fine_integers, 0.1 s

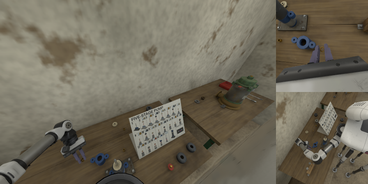R 564 178 83, -56 -14 -82, -25 97 1, 16. Base. Camera 247 -38 736, 71 -35 -61, -44 -90 0
56385,17776,8263,3244,-25138,884,1632,0,0,0

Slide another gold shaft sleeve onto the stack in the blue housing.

54257,14375,11959,3211,-25090,975,36,-14,-2,0
